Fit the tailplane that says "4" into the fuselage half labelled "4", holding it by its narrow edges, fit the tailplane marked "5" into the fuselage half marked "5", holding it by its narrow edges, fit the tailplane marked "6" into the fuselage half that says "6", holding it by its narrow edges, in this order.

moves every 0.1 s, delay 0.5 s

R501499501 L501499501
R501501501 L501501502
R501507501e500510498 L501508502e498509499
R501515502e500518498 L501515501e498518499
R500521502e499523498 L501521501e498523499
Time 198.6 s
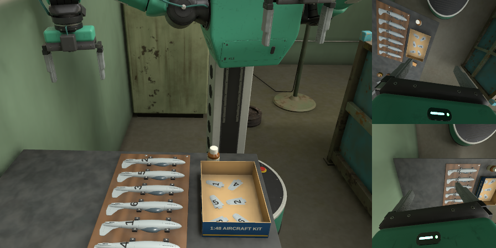C531 R426581436500600500599500513110e401519526 L553550412500600500599500513110e632509461

R500524501e499523498 L501524501e499524498
R501523501e499523497 L501524501e499523498
R501519501e499521498 L501520501e499521499
R501516502e500520498 L501517502e498520499
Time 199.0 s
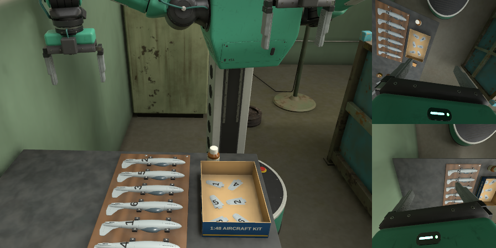C531 R426587437500600500599500513110e401523526 L553555412500600500599500513110e632513461

R501517502e500521498 L501517502e498520500
R501518501e500522498 L501518501e498521500
R501518501e500522498 L501518501e498521499
R500514501e500520499 L501515501e497519500
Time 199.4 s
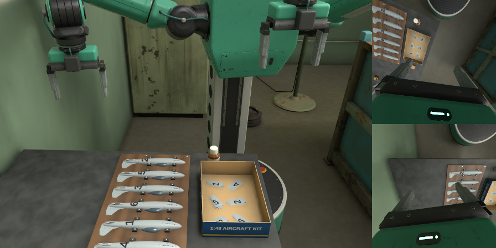C531 R426596436500600500599500513110e400532526 L553565412500600500599500513110e633523460

R500508502e500514499 L501508502e497513500
R501501502
hold
hold
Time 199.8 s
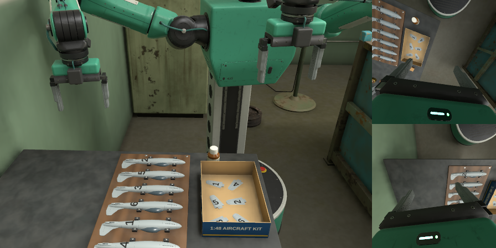C531 R427604436500600500599500513110e400541526 L553573412500600500599500513110e632531461

hold
hold
R501500501
R502501501499499499500
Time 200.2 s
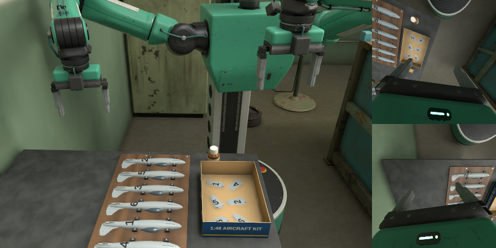C531 R426606437500600500599500513110e401544526 L553575413500600500599500513110e632534461

R504503499498497497500
R506505498498494494500e494518498 L501499501
R510507496497492492500e492525497
R514508494496490491500e491529496
R518509492495487490500e491533494
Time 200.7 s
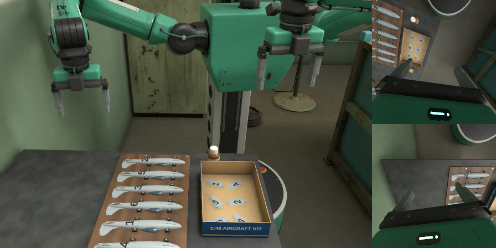C531 R427606436500600500599500514110e400544526 L553575413500600500599500513110e632534461

R523510489493485488500e492536491
R529509486492483487500e493539487
R535506483491481488500e495540481
R539503481490480488500e498538476
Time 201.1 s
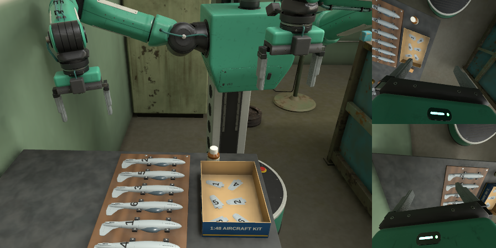C531 R430609435510599496597491523110e397553526 L553575412500600500599500513110e632534461

R543499481489479488500
R546496481488478489500
R548492482487478491500e506527467 Le498500499
R548489483487479492500e508521465
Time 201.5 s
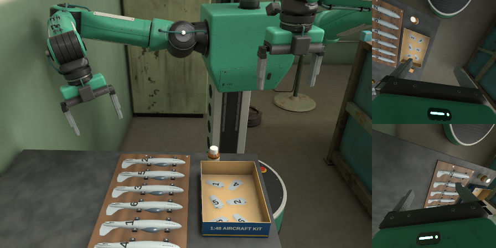C531 R441614429530595491585478547110e395569521 L553575413500600500599500513110e632534461

R547485485488480493500e510516465
R543486489489482494500e510511469
R538486492490484495500e510506473
R533487494491486497500e510504475
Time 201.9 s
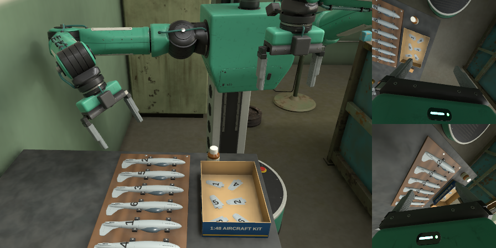C531 R460614420549587489561476576110e396583508 L553575412500600500599500513110e632534461

R527489496492489498500e509502479
R519491498495493498500e505501488
R511494500497496499500
hold
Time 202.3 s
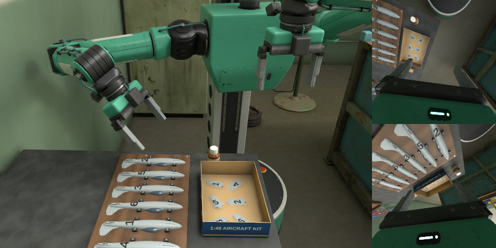C531 R479608413560579490534486593110e400587495 L553575412500600500599500513110e632534461

hold
hold
hold
hold
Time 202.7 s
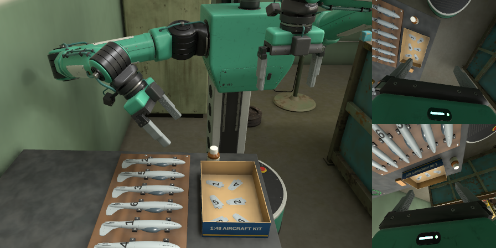C531 R490604411564577492519495598110e403587488 L553575412500600500599500513110e632534461

R501498502
hold
R501498502
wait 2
R501499501500500500460 L497509501500489499460
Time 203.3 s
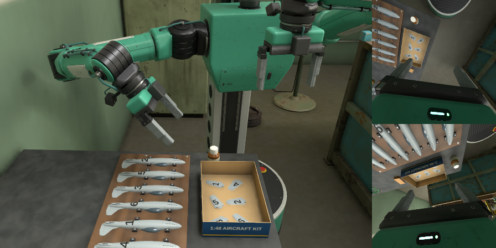C531 R490604411564577492518496598110e403588488 L553575412500600500599500513110e632534461

R501499501500500500460 L493520501501476499460
R501499501500500500460 L488530502502464498460
R501499501500500500460 L486537502502455497460
R501499501500500500478 L485540502502451496460e477507494
L485540501501451495477e475507495
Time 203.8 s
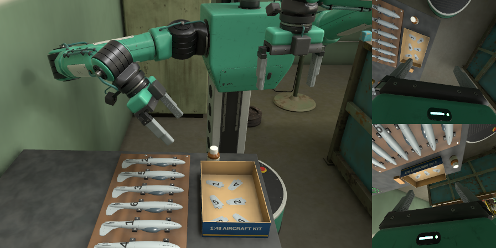C531 R490604411564577492518496598102e403587488 L552577412501600500598499520102e632534461

L485539502501451494500e474509495
L485539502500451494500
L485540501499451493500
L485540501499452493500
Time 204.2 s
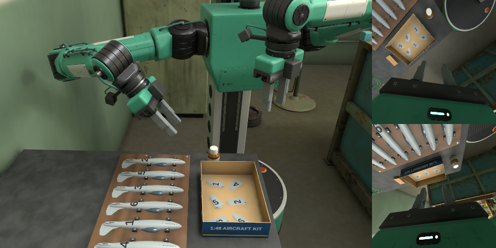C531 R490604411564577492518495598039e403588488 L546592413504600505567494574021e625537458

L485539501498452492500
L485538502498453492500e469516497
L487533502498460493500e472514499
L490526501498469494500e481519497
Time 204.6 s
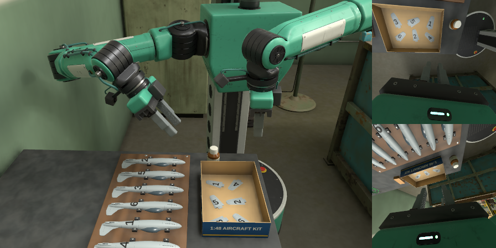C531 R490604411564577492518495598039e403588488 L539611413508599511497490599018e613542456

L494516501498479496500e491520495
L498509501499487498500e495515496
L500504501500494499500
hold
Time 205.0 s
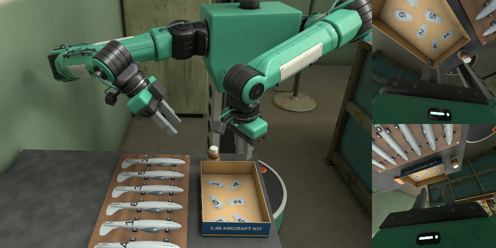C531 R490604411564577492518495598039e403588488 L532627413511598516434496575018e601548455

hold
hold
hold
hold
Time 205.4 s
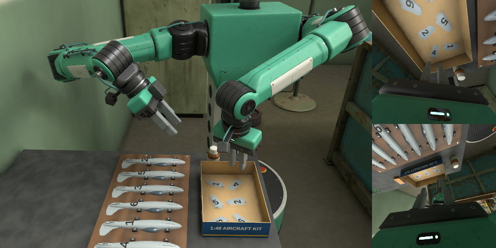C531 R490604411564577492518495598039e403588488 L530633413512598517419500558018e599553454

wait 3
L501498502
L501498503
L501498502
hold
hold
L503505503
L505512506
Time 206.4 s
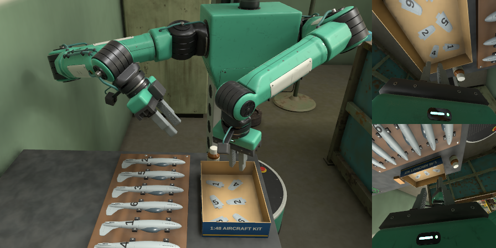C531 R490604411564577492518495598039e403588488 L530633413512598517419500559018e599553454

L508518508
L509521509499501500500
L508519509
L506515507
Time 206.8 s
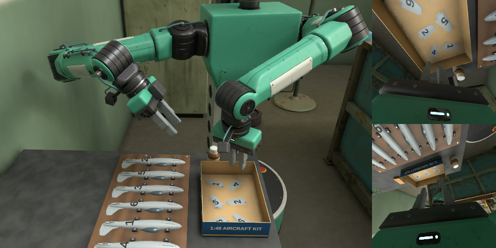C531 R490604411564577492518495598039e403588488 L531634414512598517419500559018e600553454

L504512504
L502510503
L501506502
L501503501
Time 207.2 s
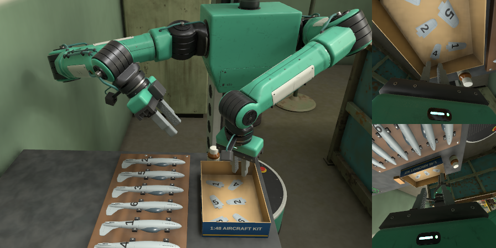C531 R490604411564577492518495598039e403588488 L534642417512598516420500559018e603555453

L501501501
Le500507498
L501501501e502511497
Le502511497
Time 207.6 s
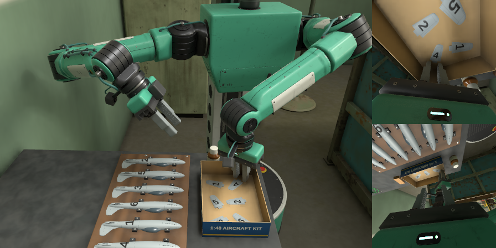C531 R490604411564577492518495598039e403588488 L534647418512598516420500559018e603558452

hold
hold
hold
L500501501500500500497
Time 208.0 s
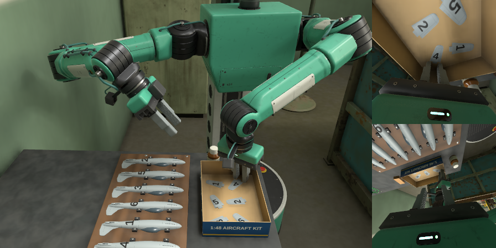C531 R490604411564577492518495598039e403588488 L534647418512598516420500559018e604559451

L500501501500500500496
L501501501
L501501501500500500497
hold
L501501501500500500497
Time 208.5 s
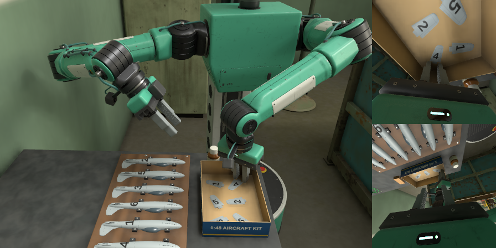C531 R490604411564577492518495598039e403588488 L534647418512598516420500559016e605560451

hold
hold
hold
hold
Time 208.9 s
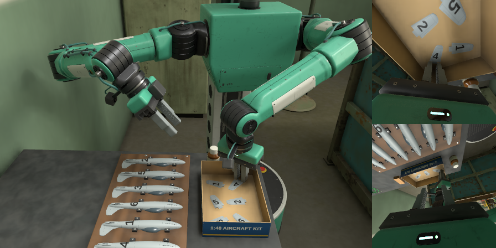C531 R490604411564577492518495598039e403588488 L534647418512598516420500560012e605560451

L500497501
L500492500500501501500
L499480499500503503500
L499470499500506505500
L498462496500513511500
R502499501 L498460492500520518500
R511500498 L497471489499525522500
R521500495 L496486488497527524500
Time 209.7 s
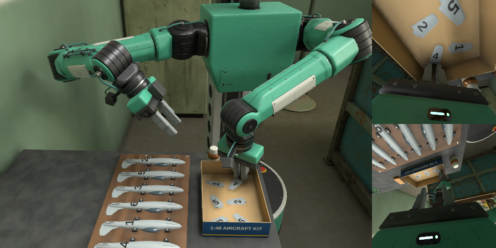C531 R490604411564577492518495598039e403588488 L534645417511598516420499561011e606559451

R531502492 L496495486495527524500
R538503490 L496496486493526524500
R540506491e519507471 L496495487490526525500
R538510492e518505474 L496495487488525524500
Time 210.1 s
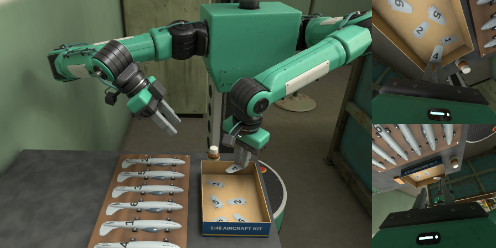C531 R491604411564577492518495598039e404588487 L533629414495599515438485577011e617556451

R531514495 L496496489487521521500
R522514497 L497497491488517518500
R514511499 L498496494491513513500
R509506500 L498497496494508509500
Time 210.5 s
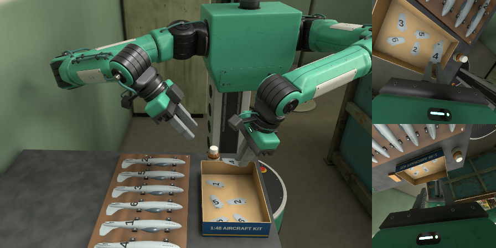C531 R505606407564577492518495598039e411591475 L531626408466593515482478596011e630568450

R504502501
L501499500499501501500
hold
hold
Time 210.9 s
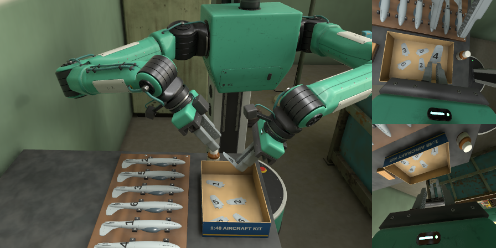C531 R517612404564577492518495598039e416594469 L529625403444582513516495599011e637579450

hold
R504503500499499500500
R507507498
R510511497499499499500
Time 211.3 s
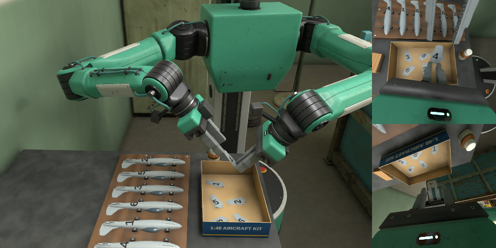C531 R518613404564577492518495598039e416594468 L529625402440579513522500598011e637581450

R512513496499498499500
R511512497499498500500
R509509498499499500497
R506506499499499500500
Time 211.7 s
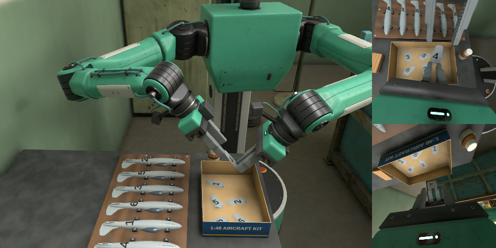C531 R520615403564577492517496598039e417595467 L529625402440579513522500598011e637581450

R503503499499499500497
R502501500
hold
hold
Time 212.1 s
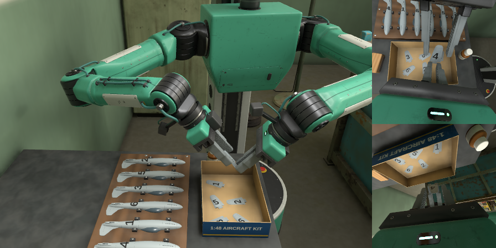C531 R524620402565576493515497599036e420598465 L529625402440579513522500598011e637581450

R501498501500500500497
hold
R501499501500500500497
hold
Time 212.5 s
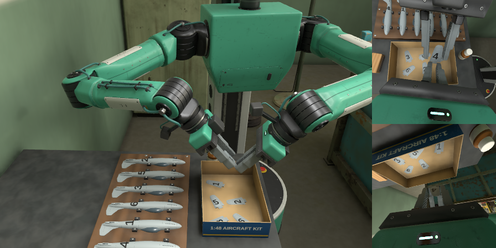C531 R525622401565576493514498599033e420599465 L529625402440579513522500598011e637581450

R500499501500500500497
hold
R500499501499500500497
hold
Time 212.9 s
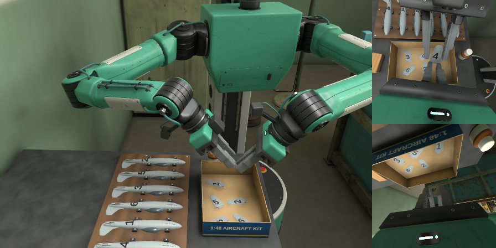C531 R525622401565576493514498599027e420599465 L529625402440579513522500598011e637581450

L501499502
hold
hold
L501499502500500500512
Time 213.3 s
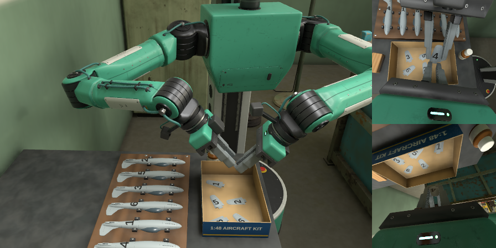C531 R525622401565576493514498599024e420599465 L529625402440579513522500598011e637581450

hold
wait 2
L505495500
L513489498500501501500
L522483496499503505500
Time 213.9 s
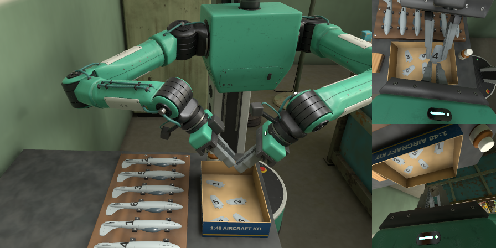C531 R525622401565576492514498599024e420599465 L529625402440579513521500598022e638581450

L528480495498505512500
R495499498498497503500 L527483495497507518500
R484499491494491506500 L522489496496509522500
R471498484490484510500 L517493496495510523500e514537509
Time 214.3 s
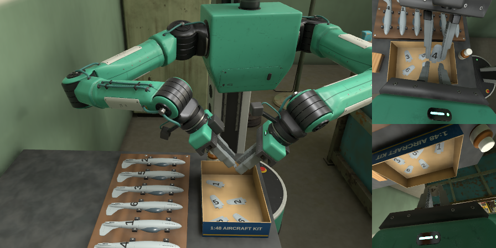C531 R525622401565576492514498599024e420599465 L530623401440579513522500598023e639580451

R459499478486478514500 L515494497495510523500e507536508
R452499474484474516500 L515493497496510524500e500537507
R451499473485472517500 L516493497496510524500e494535505
R451498473487471517500 L516494497496510524500
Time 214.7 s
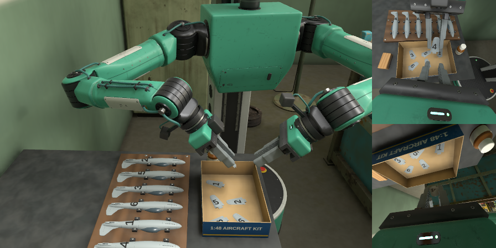C531 R521621399562578493508503600024e420598465 L542616399424563517530511595023e651590454

R451498473488470517500 L516493497496511523500
R450498473490469517500 L516493497495510523500
R450498473492468517500e512487487 L515493498495510524500
R450499473493468516500e512486487 L514494498496510522500
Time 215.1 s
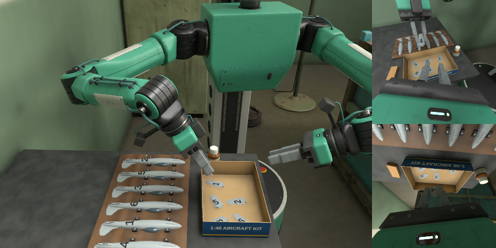C531 R504622390548588495473520594024e421594463 L548614397411538525537527589023e653605458

R450499473495468516500e514485486 L512494498497509519500
R451501473497468516500 L509495499497507515500
R452505473498468516500 L507496500498505510500
R462514479499475513500 L505497501499503506500
